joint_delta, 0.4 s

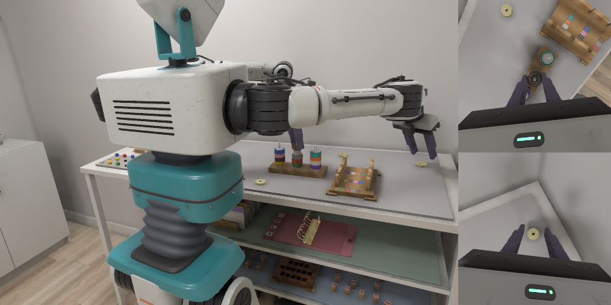R joints 84 46 -92 51 -109 59 -139, 687 -514 59, 43 -25 -87, -50 -87 0, 54. L joints 99 -8 -99 65 -82 76 -153, 494 -133 116, 12 -12 -98, -71 -71 0, 36. Torso joints 360. Base. Camera -515 -503 476, 79 52 -33, 52 -85 -9

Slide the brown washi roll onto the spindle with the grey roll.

L484500489503489486503498 B500500500
